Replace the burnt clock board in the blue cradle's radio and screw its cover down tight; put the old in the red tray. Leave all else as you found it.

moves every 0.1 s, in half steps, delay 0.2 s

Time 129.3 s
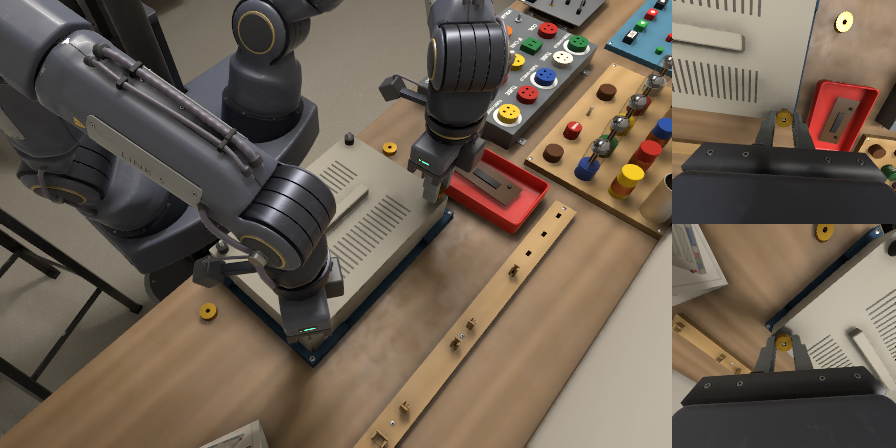C557 R485640306500600500485500599022e423547339 L531640356500600500567500575031e531569433

hold
R499500502500490500500 L497498501500492500500
R499500502500450500500 L497498501500450500500
R497500501500406500500 L497498501500406500500e486484496
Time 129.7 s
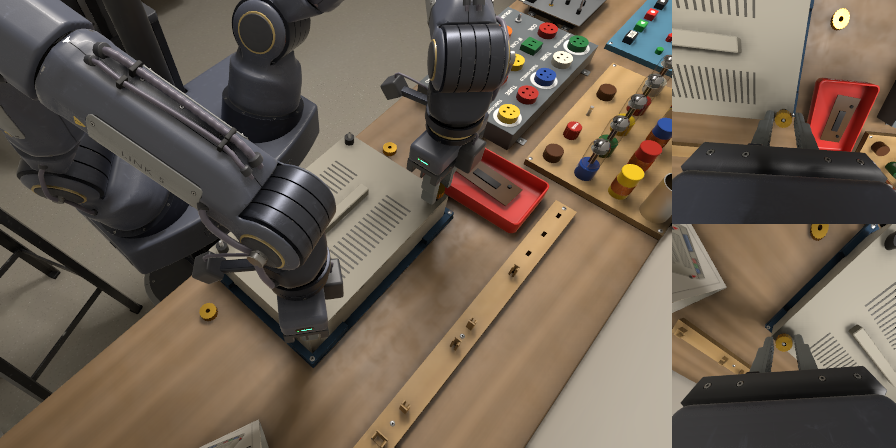C557 R485639306500600500486500599029e423547339 L531640356500600500566500575029e531569433

R496498500500384500500 L497498501500384500500
R497498501500380500500 L499498502500380500500
R500498500500380500500 L499498502500382500500
R500498500500380500500 L497498501500382500500
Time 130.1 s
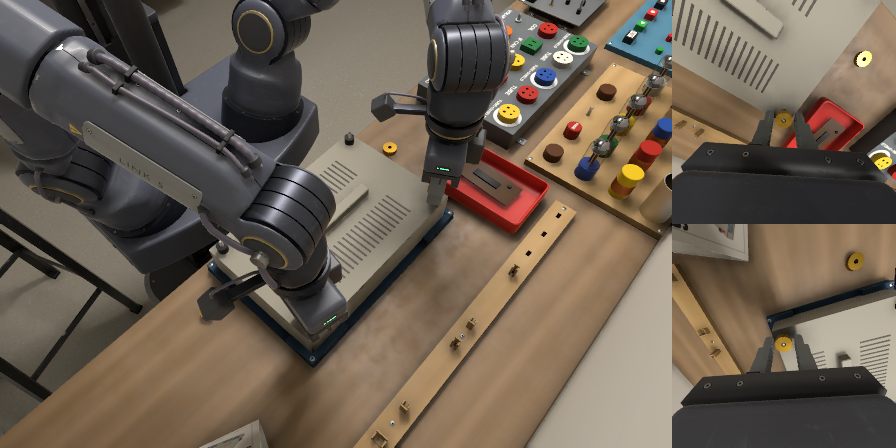C557 R485640306500600500425500567029e420548335 L531640356500600500503500600029e526565432

R499500502501380498500 L497498501500380500500e482484491
R497500501501380498500 L498498499501378498500
R499498502500382500500 L499500502500380500500
R499498502500382500500 L499498502500382500500
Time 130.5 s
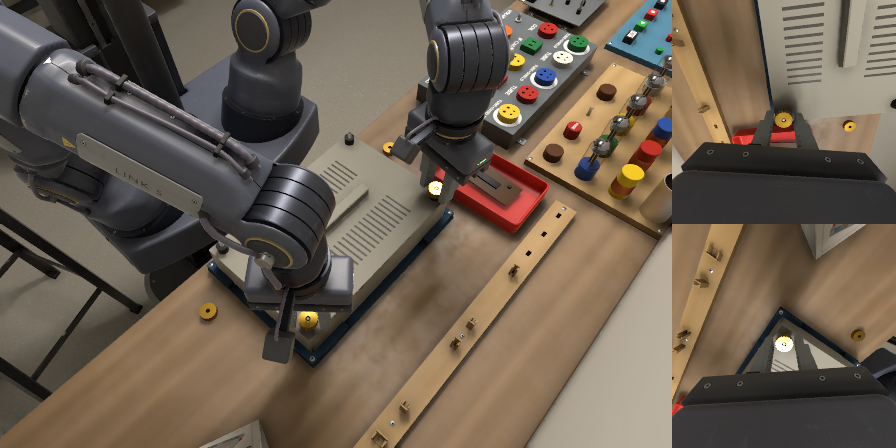C557 R485640306500600500400500494029e418549331 L531640356500600500431500573029e522561431

R499500502500380500500 L499498502500382500500
R497500501500382500500 L498498499500382500500
R499498502500378500500 L499500502500378500500
R499498502500382500500 L499498502500382500500e485492493
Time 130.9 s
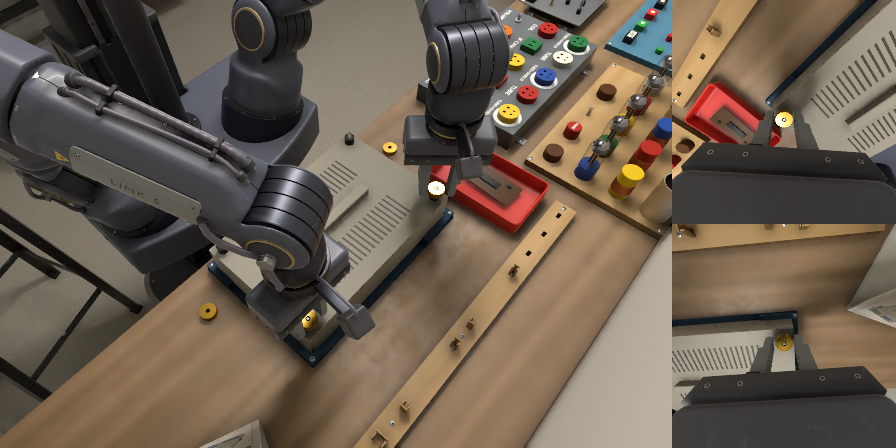C557 R485640306500600500452500412029e415551326 L531640356500600500402500481029e516556429

R499500502500382500500 L497498501500382500500
R499500502500382500500 L499498502500382500500
R497498501500380500500 L499498502500380500500
R499498502500390500471 L499500502500390500471
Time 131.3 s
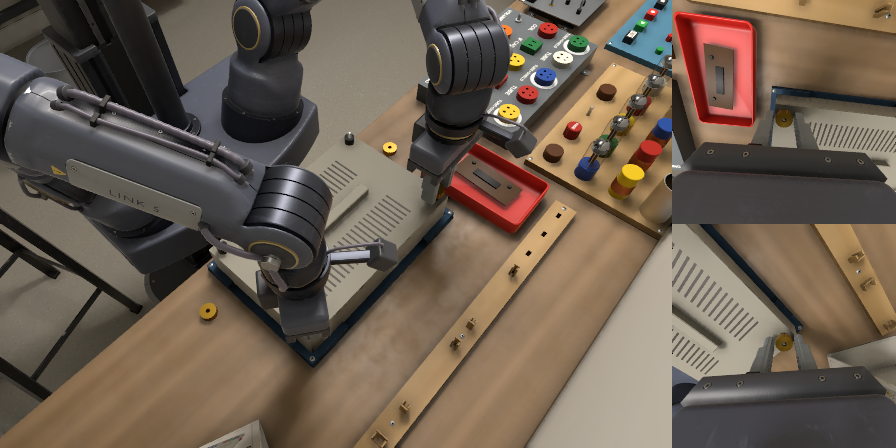C557 R485640306500600500527500404029e414552323 L531640356500600500444500417029e513555428

R499498502500432500500 L499498502500432500500
R499498502500474500500 L499498502500474500500
hold
hold
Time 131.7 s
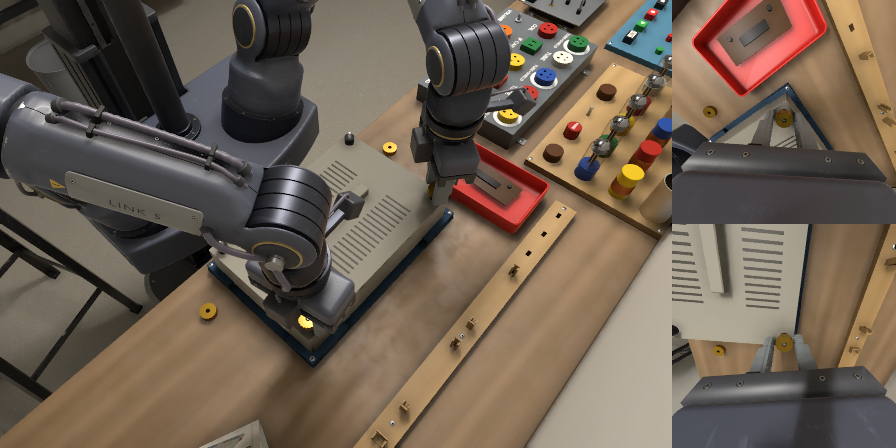C557 R485640306499600500585500448029e413554319 L531640356500600500515500401029e509553426

hold
R497500501500508500500 L499500502500506500500
R497500501498542499500 L499500502500542500500
R497500501498580499500 L499500502500582500500
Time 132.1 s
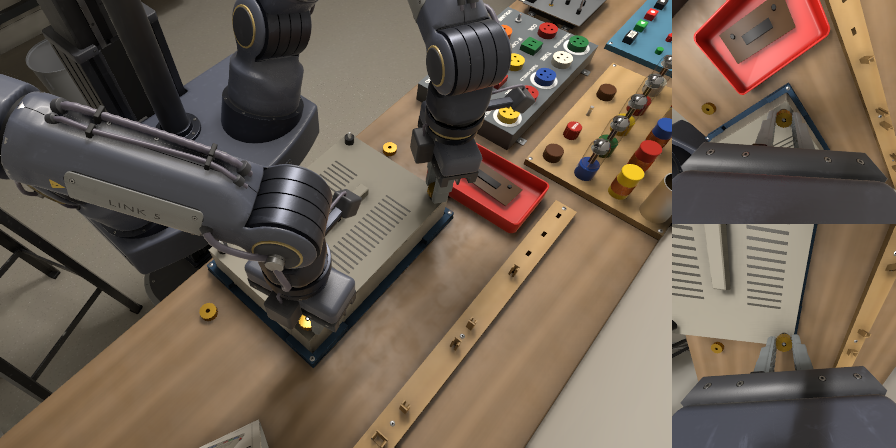C557 R485640306500600500586500450022e413554319 L531640356500600500517500401022e509552426

R497500501500600500500 L499500502500600500500e522512509
R497500501500604500500 L499500502500602500500
R497500501500604500500 L499500502500602500500
R497500501500602500500 L499500502500602500500
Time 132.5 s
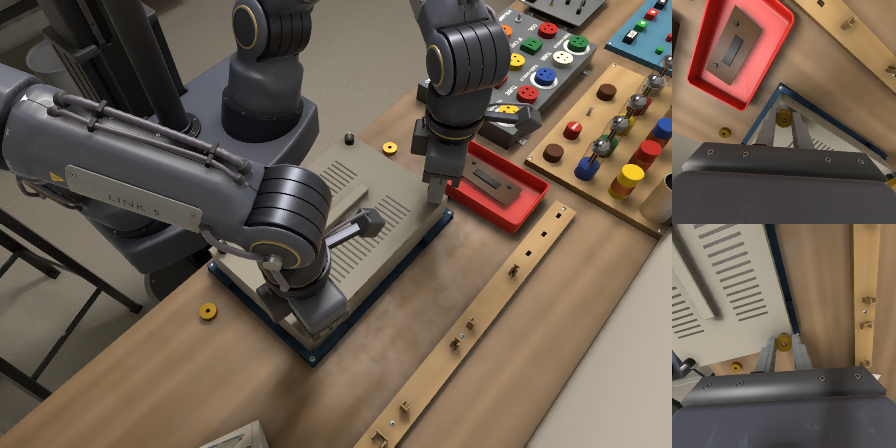C557 R485640306500600500543500410022e414552322 L531640356500600500458500409022e513555427

R497500501500604500500e506496509 L499500502500604500500
R497500501500604500500 L499500502500602500500
R497500501500604500500 L499500502500604500500
R499500502500602500500 L499500502500604500500
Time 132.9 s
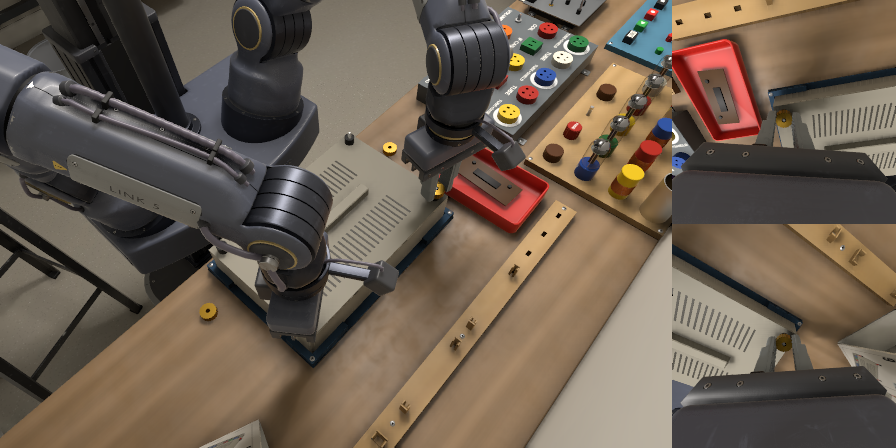C557 R485640306500600500468500405022e415551325 L531640356500600500407500464022e517557429

R499500502500604500500 L499500502500604500500e525518509
R499500502500602500500 L499500502500602500500
R499500502500602500500 L499500502500602500500
R499500502500598500500 L499500502500598500500
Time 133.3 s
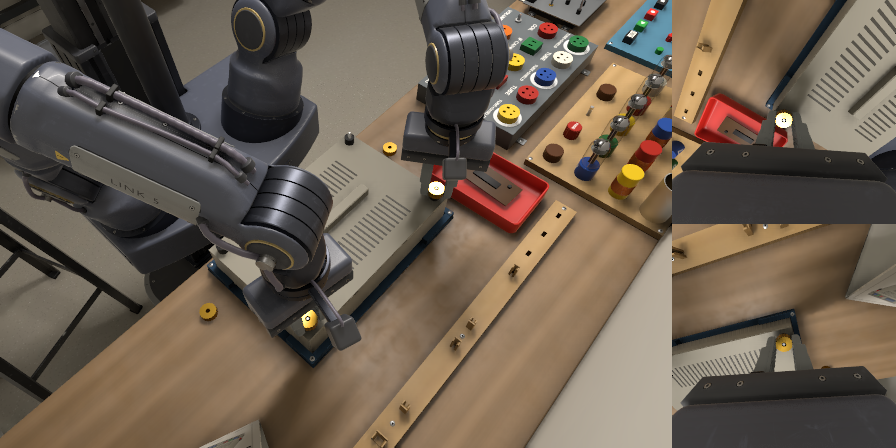C557 R485640306500600500411500455022e417549329 L531640356500600500408500539022e521560431

R499500502500562500500 L499500502500562500500
hold
R499500502500504500500 L499500502500504500500
R499498502500500500500 L499498502500500500500
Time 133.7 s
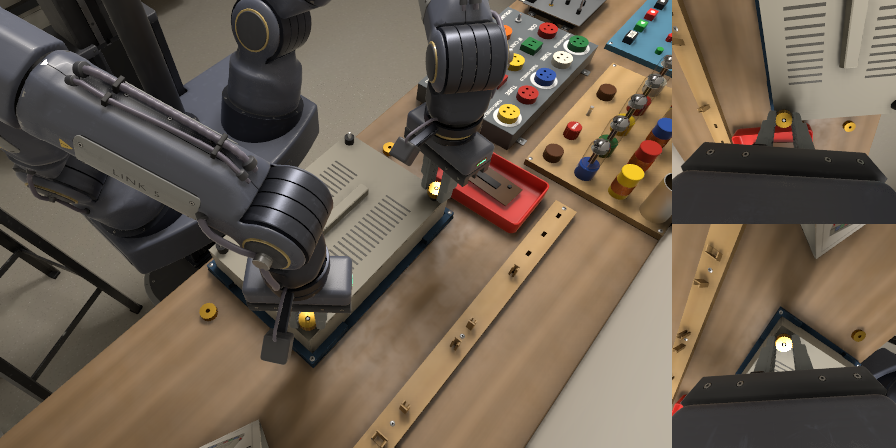C557 R485640306500600500400500507022e418549331 L531640356500600500441500581022e523562431

hold
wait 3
R499498502500534500500 L499498502500534500500
R499498502500564500500 L499498502500564500500
R499498502500548500500 L499498502500550500500
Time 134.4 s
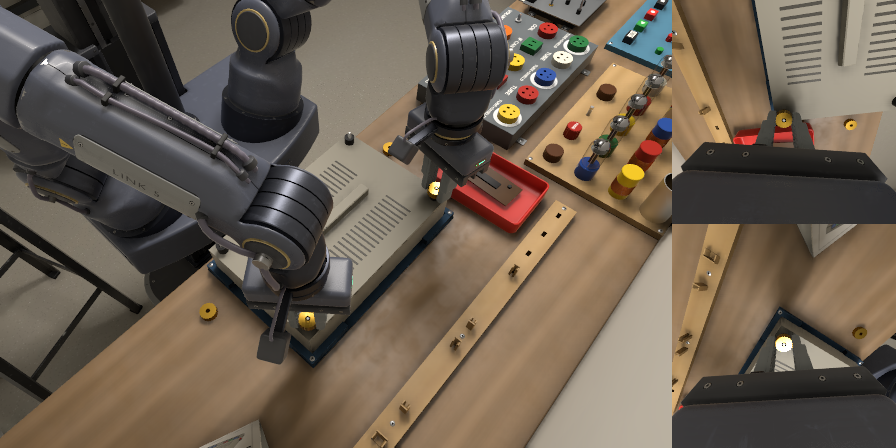C557 R485640306500600500400500509022e418549331 L531640356500600500442500582022e523562431

R499498502500518500500 L499498502500520500500
hold
hold
R498498499500516500500
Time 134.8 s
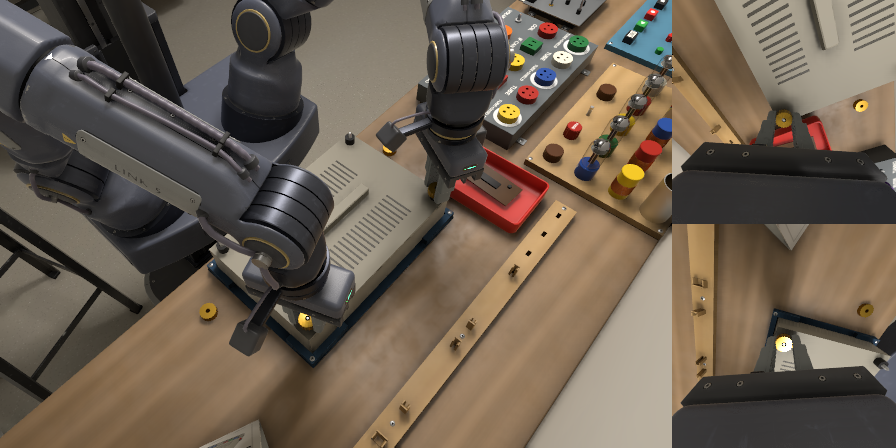C557 R485640306500600500407500538022e419548333 L531640356500600500469500595022e525563432

R498498499500530500500
R498498499500524500500
hold
hold
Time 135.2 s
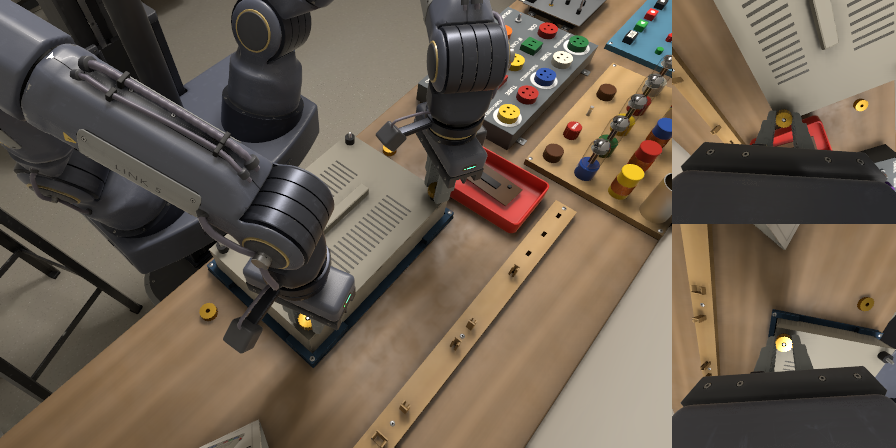C557 R485640306500600500412500547022e419548334 L531640356500600500469500595022e525563432

R500498500500504500510 L497498501500504500510
R500498500500502500509 L497498501500504500509
hold
L497498501500502500500
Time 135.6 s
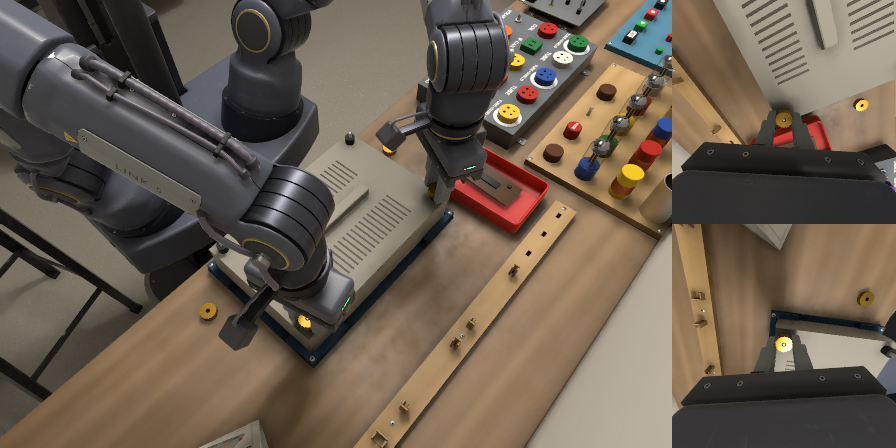C557 R485640306500600500413500550025e420548334 L531640356500600500469500595022e525563432

R496498502 L499496502
R496484502 L499484502
R496470502498494499500 L498472503500494500500
R484468507498460499500 L492470516500464500500
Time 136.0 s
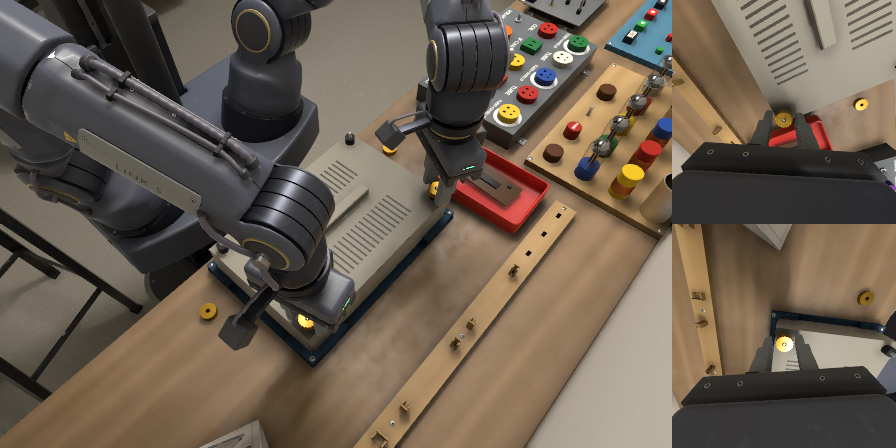C557 R485639306500600500414500550031e420548334 L531639356500600500470500595031e525563432

R465478511500424500500 L487478532500430500500
R437488517502406501500 L477486559500414500500
R417494524500402500503 L470494582500412500503
R404496529500400500500 L467498595500412500500
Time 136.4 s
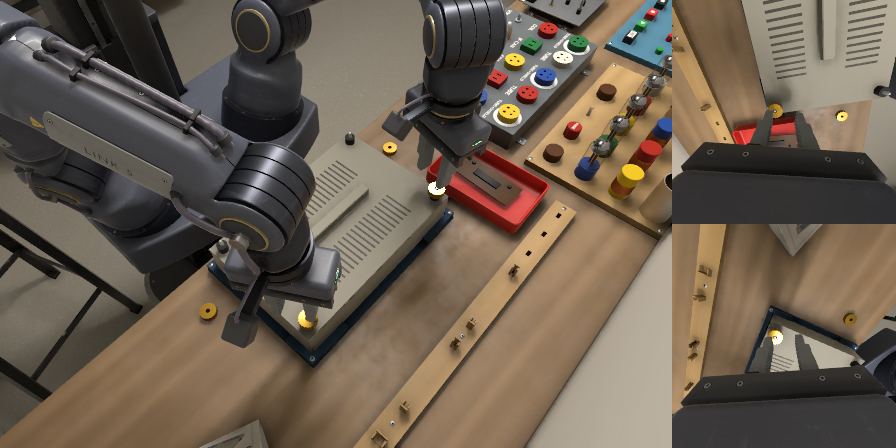C557 R478634308500600500400500506031e410546334 L528634363500600500433500574031e517556438

R401498530500400500500 L464498595500410500500
R410504526499402502500 L468502586500412500500
R424510523499404502500 L472510575500412500500
R440528517502402501500 L479528560502410501500
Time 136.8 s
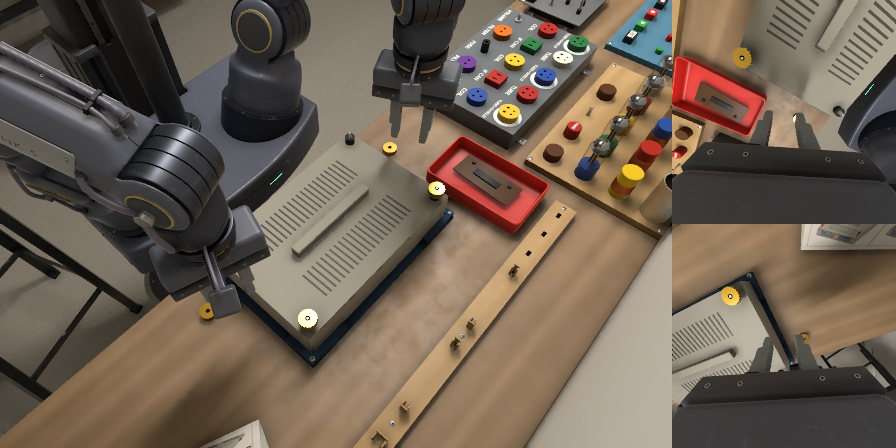C557 R458634314501600500423500437031e390544338 L521634382500600499401501517034e499547453

R459548512502402501500 L486548541502412501500
R476568508499402502500 L492568524500412500500
R488576504500406500500 L495576511500416500500
R494560501500430500500 L498560503500438500500
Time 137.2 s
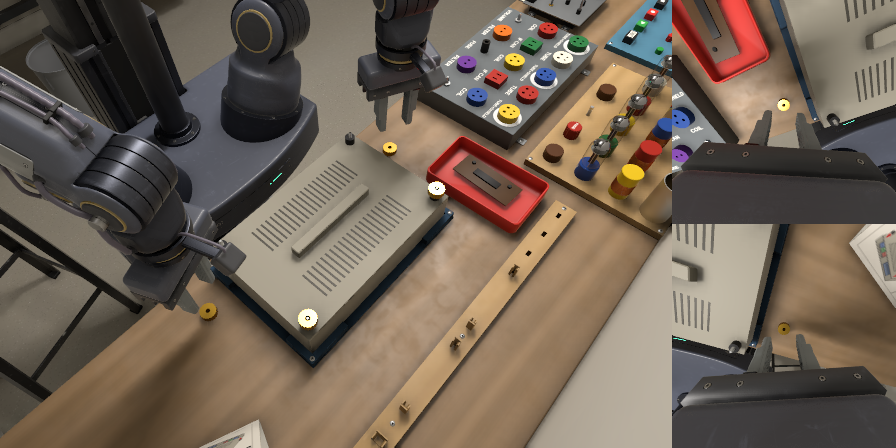C557 R449642317500600500476500403034e384544340 L518642392500600500409500459034e493546456

R497538501500458500500 L497538501500464500500
R499516502500482500500 L496516502500484500500
R499504502 L499504502
R499500502498500499500
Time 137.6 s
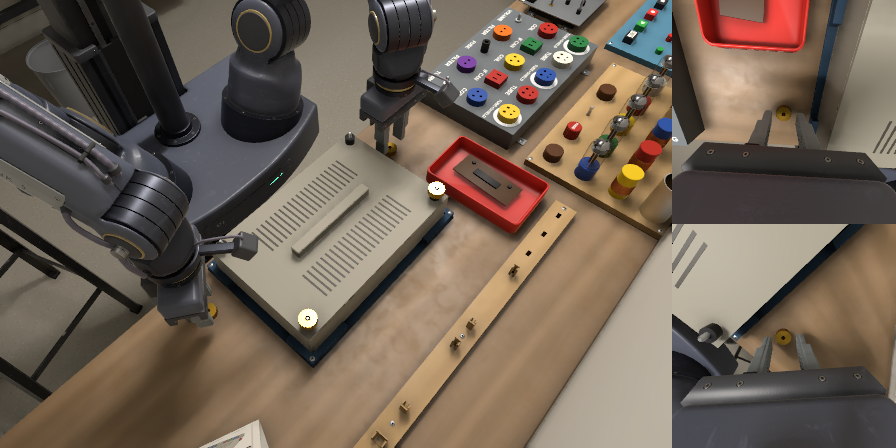C557 R448653317500600500521500402034e390545336 L517653392500600500432500427034e500547452

hold
hold
R499506502 L499508502
R499514502 L499516502e515508498
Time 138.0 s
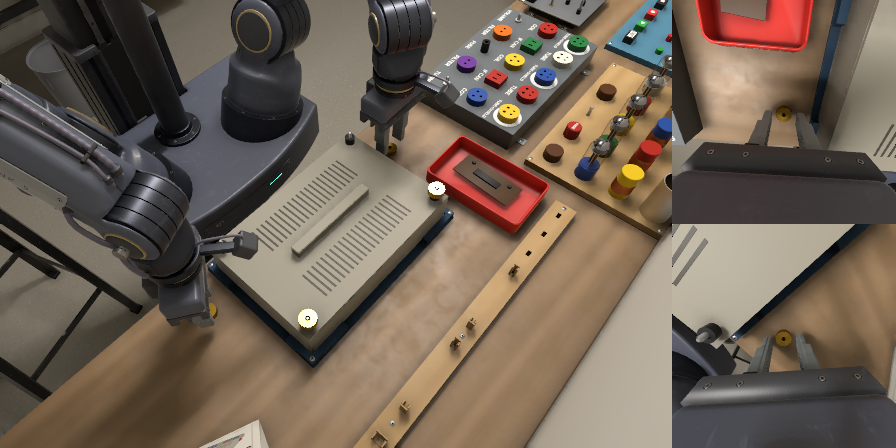C557 R448654317500600500522500402034e391545336 L518654392500600500432500426034e500548452

R497518501 L499518502e518508497
R497514501500500500485 L499514502500500500485
R499508502 L497508501
hold
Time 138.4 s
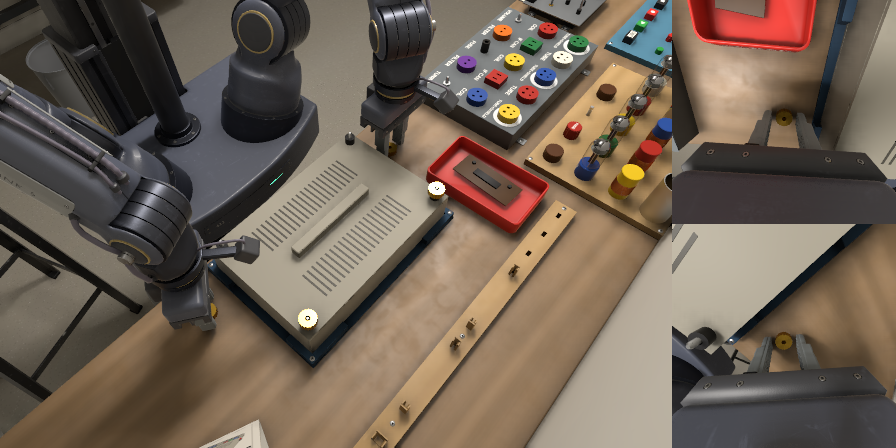C557 R448657317500600500522500402034e392545335 L518657392500600500432500426034e503549451

hold
hold
hold
R498496499 L499496502
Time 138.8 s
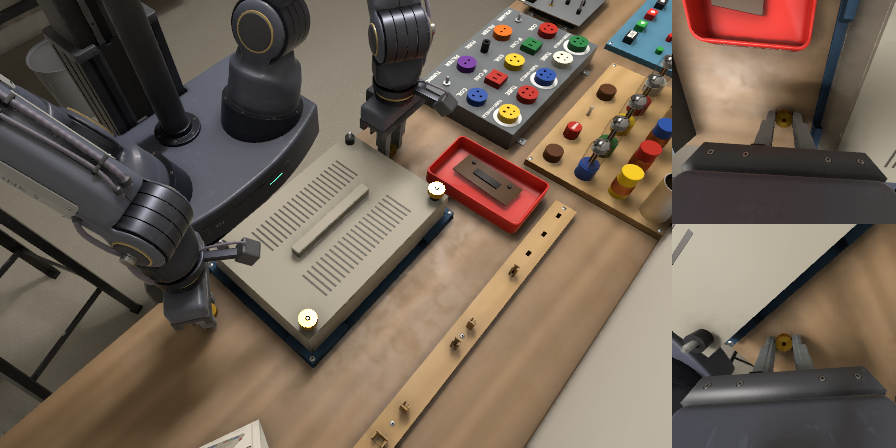C557 R448657317500600500522500402023e393545334 L518658392500600500432500426024e504549451

R498486499 L499486502500500500493
R499474502500494500495 L500474500498494499504
R499460502500458500500 L500460500498462499500
R499450502500422500500 L499450502500430500500
R499436502500406500500 L499436502500414500500
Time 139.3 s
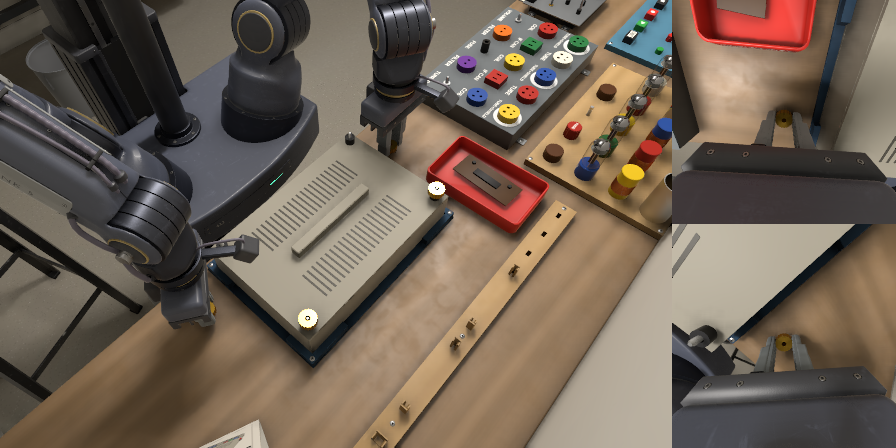C557 R448655317500600500523500403022e391545336 L518655392500600500434500425024e501548452

R501426503500400500500 L497426501500410500500
R500426507500402500500 L492426497499412502500
R503432514500402500500 L487432494499412502500
R507446523500402500500 L476446492500412500500
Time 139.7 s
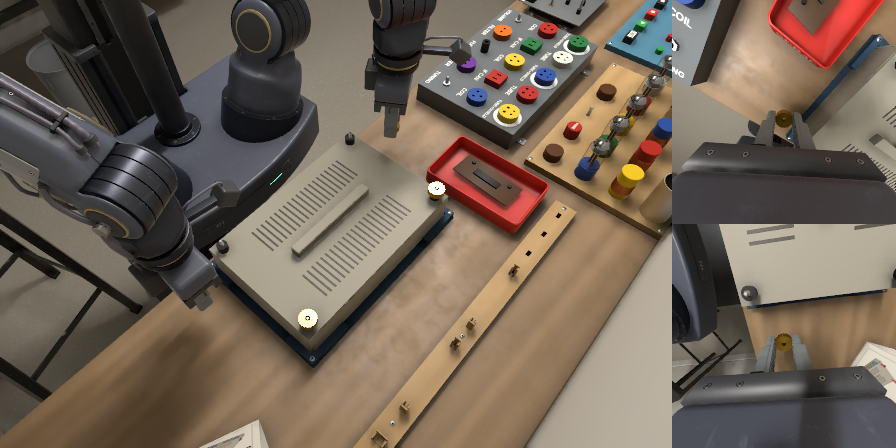C557 R448641317500600500577500437022e383544340 L517642392501600500486500401024e492545456

R510464530502402501500 L469462490500414500500
R513478539500402500500 L460478485500412500500
R516488550500402500500 L453490480500412500500
R517496553500404500500 L449496480500412500500
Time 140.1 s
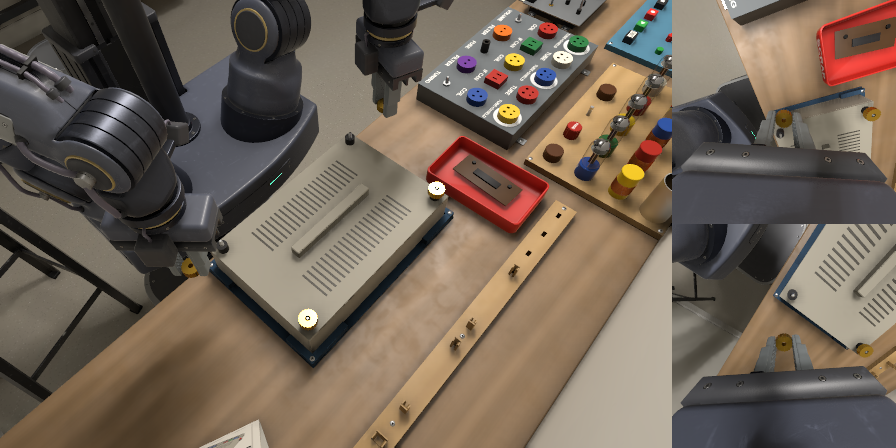C557 R449630321500600500600500506022e379545343 L513630390500600500550499414024e487545460

R516500550500406500500 L451498481499414502500
R513500536500432500500 L464500487499438502500
R507500523502458501500 L476500492500460500500
R503498511503480499500 L489500495500482500500
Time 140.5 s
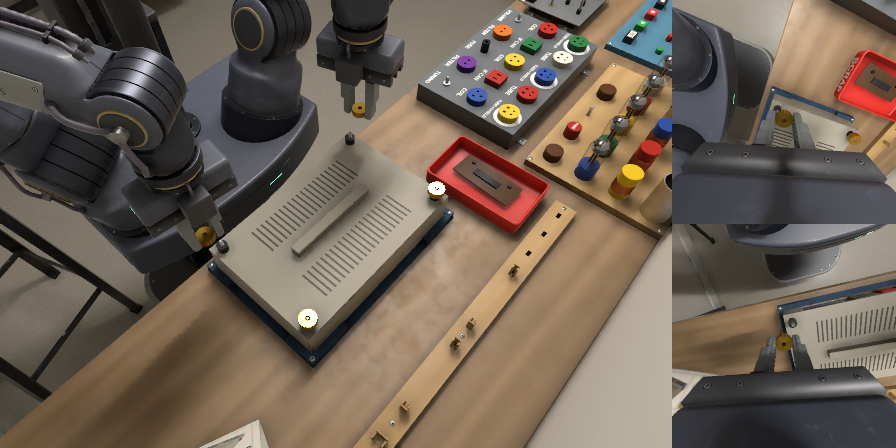C557 R453628332500600499571501570022e380545343 L503628386500600500592500462024e488545459

R500498504
L499498502
hold
R499504502 L499502502
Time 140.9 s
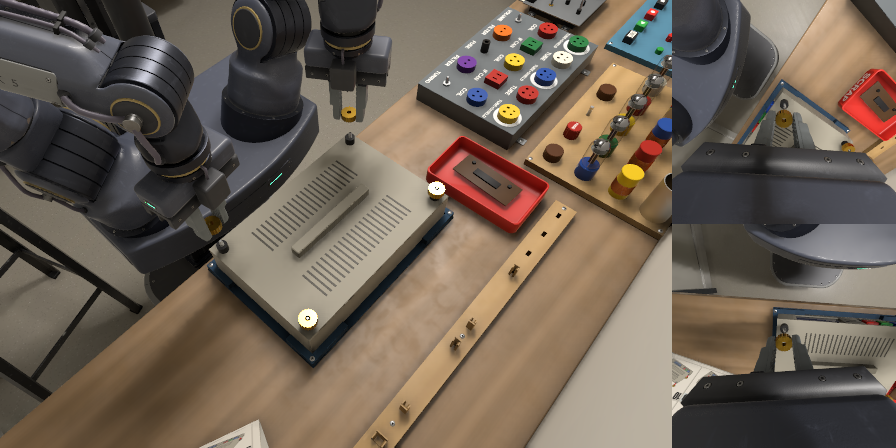C557 R454628335500600500555500583022e380545342 L500629385500600500598500479024e489545458

R499522502 L500520500
R500540500 L500538500
R500538500 L499538502
R499528502 L499528502
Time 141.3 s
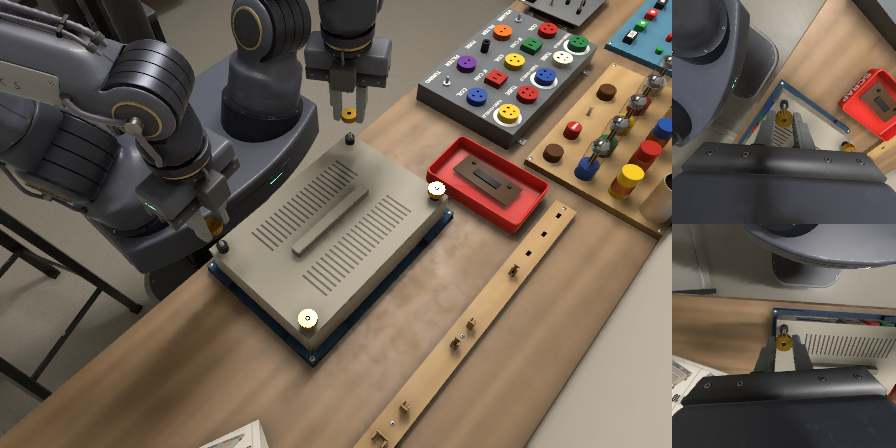C557 R454630335500600500556500583022e381544342 L500630385500600500598500479024e489545457

R499518502498500499500 L499518502
R499512502 L499514502
R499510502 L499512502
R499508502 L499508502
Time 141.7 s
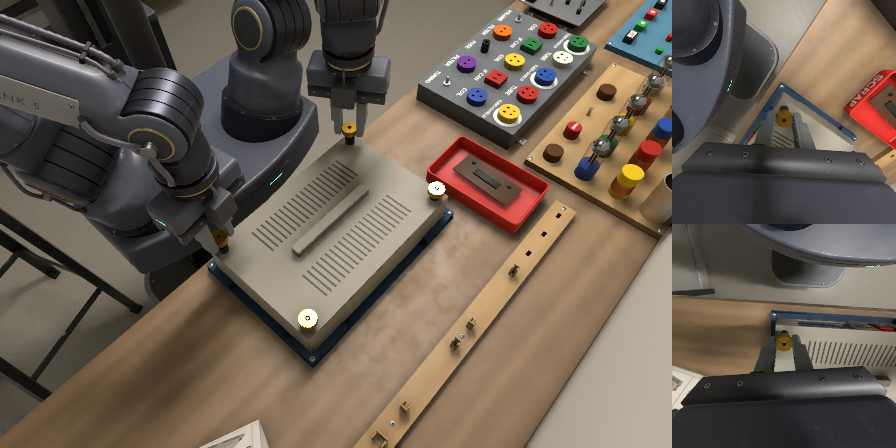C557 R454637335500600500556500583022e384544340 L500637385500600500598500479024e492545455

hold
hold
L500500500
R497500501500508500500 L500502500500508500500
R497500501500550500500 L500502500500548500500
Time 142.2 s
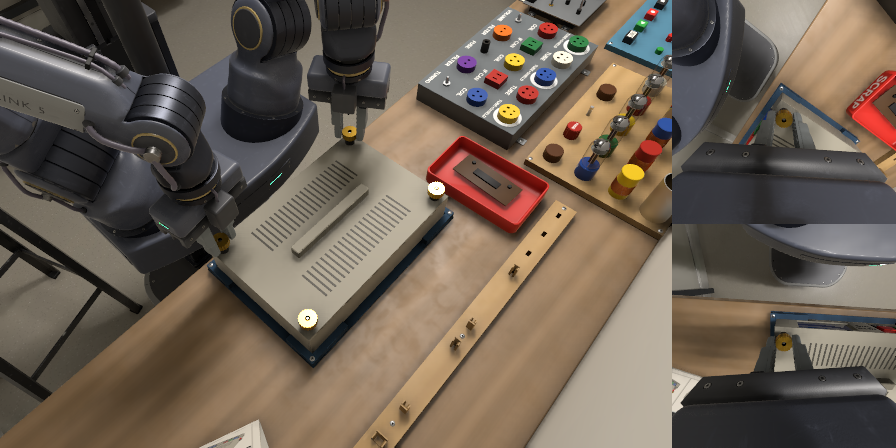C557 R454639335500600500556500583022e385544340 L500639385500600500598500479024e493545454

R497500501500594500500 L500502500498594499500
R499500502500616500500 L500502500498618499500
R499500502500620500500 L500502500500622500500
R499500502500620500500 L500502500500622500500
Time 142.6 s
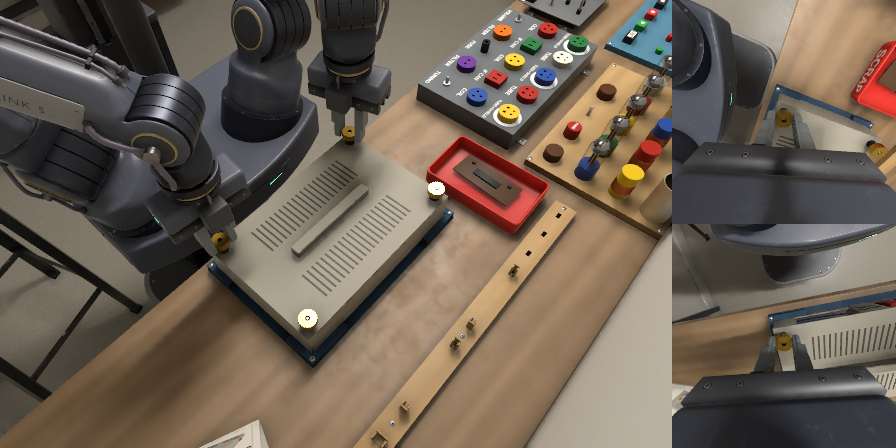C557 R454639335500600500581500558022e385544340 L500639385500600500584500446024e493545454

R499500502500620500500 L500502500500622500500e511504502
R499500502500620500500 L500502500500620500500
R499500502500620500500 L500502500498620499500
R500500500500620500500 L500502500498620499500
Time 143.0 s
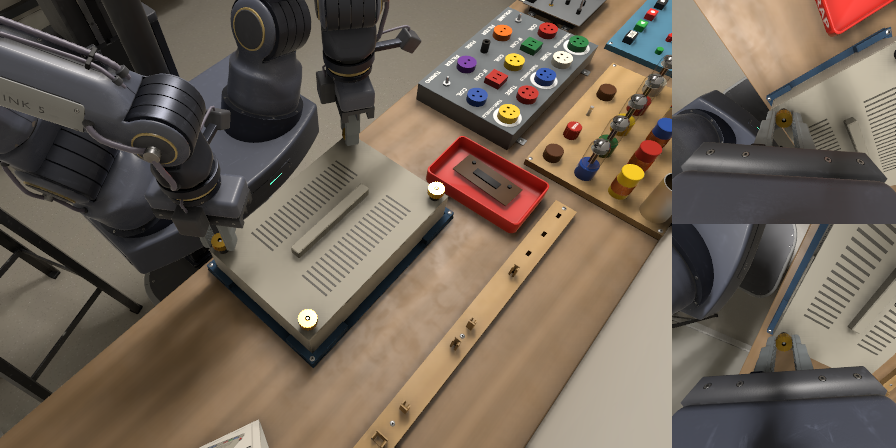C557 R454639335500600500596500472022e385544340 L500639385500600500510500401024e494546454

R500500500500620500500 L500502500500620500500
R500500500500618500500 L500502500500620500500
R500500500500618500500 L500502500500620500500
R500500500500620500500 L500502500500622500500
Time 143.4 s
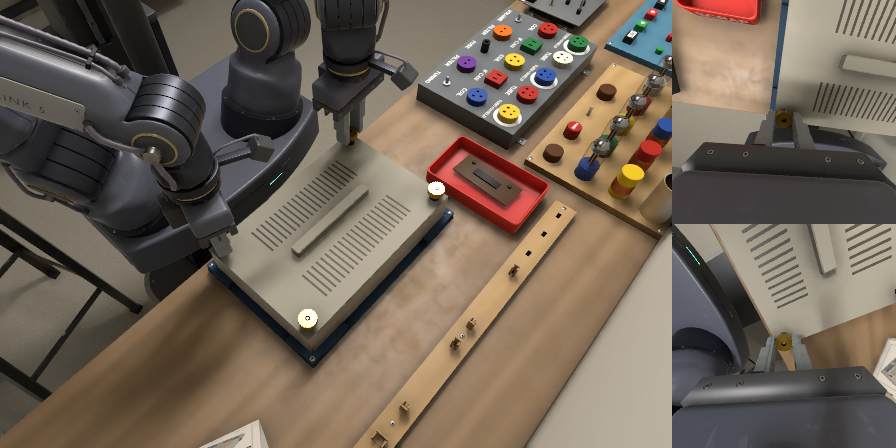C557 R454639335500600500527500404022e385544340 L500639385500600500422500438024e495546455

R500500500500618500500 L500502500498620499500e512504503
R500500500500620500500 L500502500498622499500
R500500500500622500500 L500502500500622500500
R500500500500622500500 L500502500500624500500
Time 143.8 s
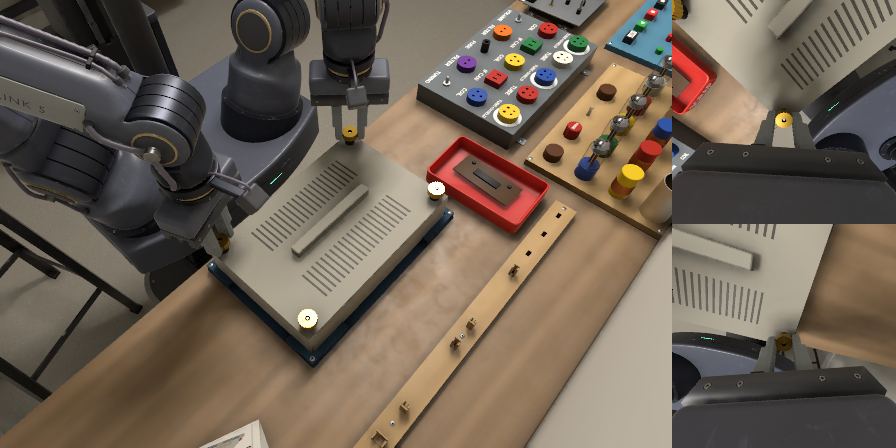C557 R454639335500600500452500412022e385544341 L500639385500600500401500511024e496547455

R500500500500620500500 L500502500498622499500
R500500500500618500500 L500502500498620499500
R498500499500618500500 L500502500500620500500
R498500499500622500500 L500502500500622500500
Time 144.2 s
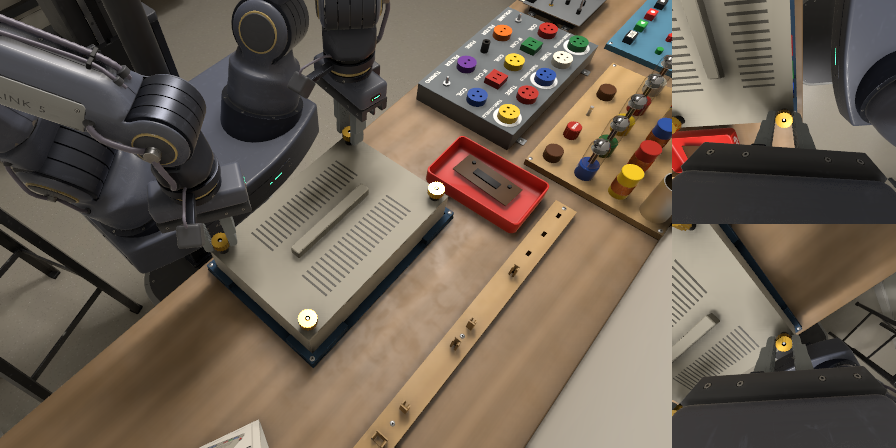C557 R454639335500600500401500483022e385544341 L500639385500600500447500585024e498547455

R498500499500620500500 L500502500498620499500e518510504
R498500499499620502500 L500502500498622499500
R498502499499610502510 L499502502498614499510
R498502499500572500507 L499502502500572500505
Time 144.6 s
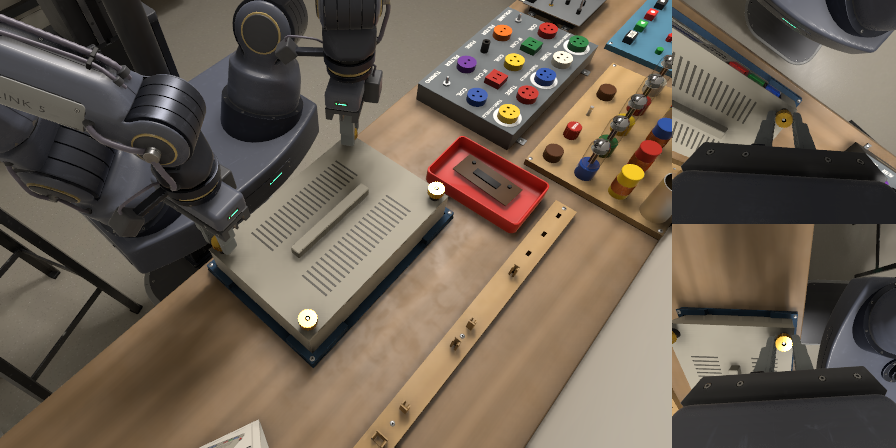C557 R454639335500600500425500567022e385544341 L500639385500600500533500594024e501549456

L499502502500526500500
hold
hold
hold
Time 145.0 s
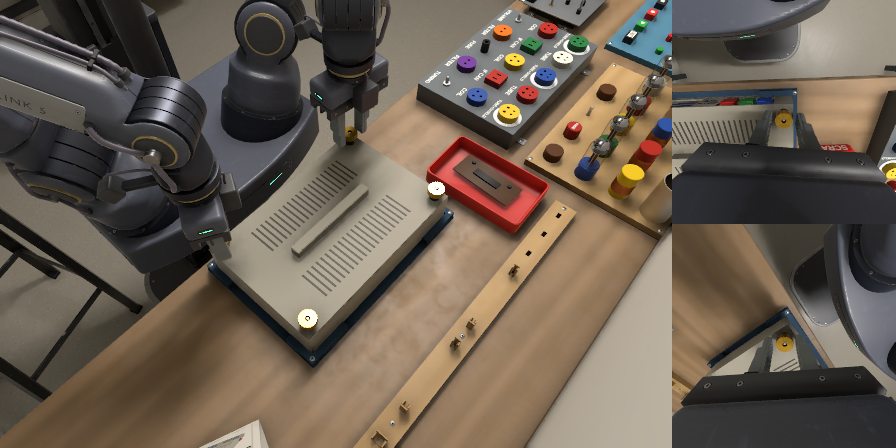C557 R454640335500600500470500595032e386544341 L500640385500600500577500564034e504550457

R499498502500492500500 L500498500500492500500
R499498502500450500500 L499496502500450500500
R499496502500406500500 L499496502500406500500
R496498502500384500500 L497496501500384500500
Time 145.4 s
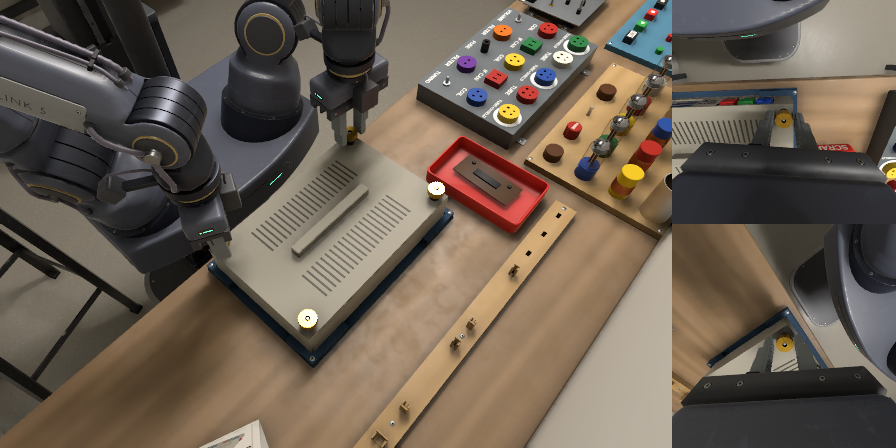C557 R454639335500600500468500595029e386544341 L500640385500600500576500565029e503550457

R497498501500382500500 L497498501500382500500
R499500502500380500500 L497498501500380500500
R499500502500380500500 L499500502500380500500
R499500502500378500500 L499500502500380500500
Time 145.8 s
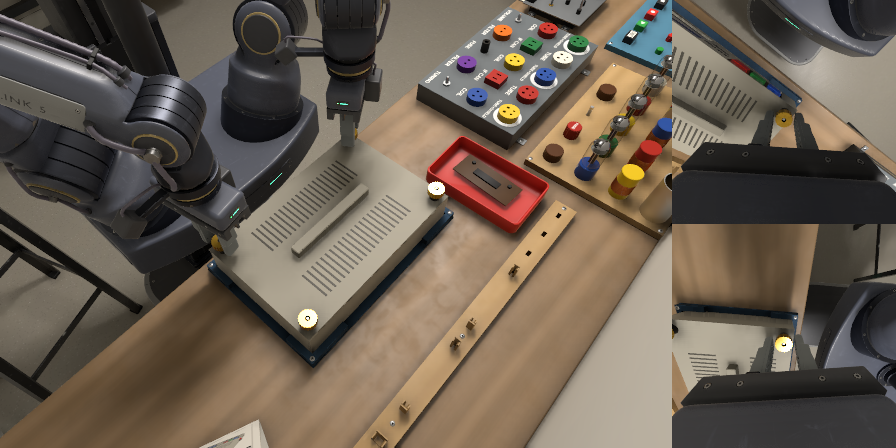C557 R454639335500600500406500534029e385544341 L500639385500600500496500600029e498547456

R499498502500380500500 L499500502500382500500
R499498502500380500500 L499498502500380500500
R498498499500382500500 L499498502500380500500
R498500499500382500500 L500498500500382500500
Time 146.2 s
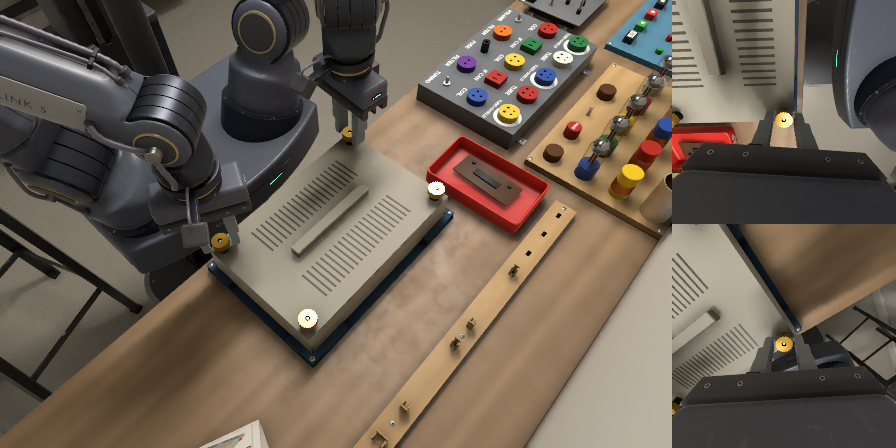C557 R454639335500600500410500457029e385544341 L500639385500600500427500568029e496547455

R499500502500380500500 L498500499500380500500
R499500502500380500500 L497500501500380500500
R499498502500380500500 L499500502499380502500
R499498502500380500500 L499498502499380502500
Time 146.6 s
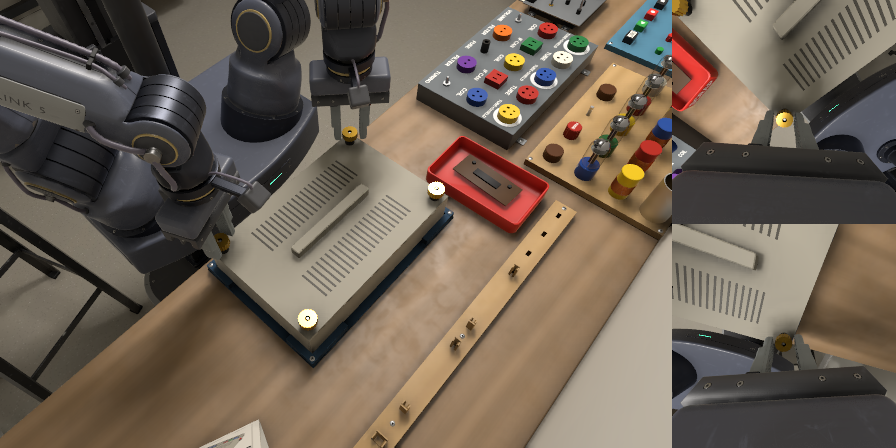C557 R454639335500600500487500401029e385544340 L500639385500600500403500475029e495546455

R499500502500380500500 L499498502500378500500
R497500501500382500500 L499500502500380500500
R497498501500378500500 L499500502500380500500
R499498502500380500500 L499498502500380500500
